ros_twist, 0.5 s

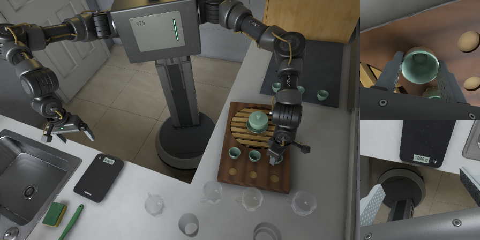R 550 -343 297, 0 0 -100, 0 -100 0, 110. L 590 440 76, 0 0 -100, 70 -71 0, 47. Base. Camera 1072 175 1010, -62 -12 -78, 1 99 -16

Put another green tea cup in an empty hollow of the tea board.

right_twist: {linear: {x: 0.000, y: 0.000, z: 0.000}, angular: {x: 0.00, y: 0.00, z: 0.00}}
right_gripper: {position: 0.110}
left_twist: {linear: {x: 0.000, y: 0.000, z: -0.016}, angular: {x: 0.00, y: 0.00, z: 0.00}}
left_gripper: {position: 0.045}
cmd_vel: {linear: {x: 0.000, y: 0.000}, angular: {z: 0.000}}
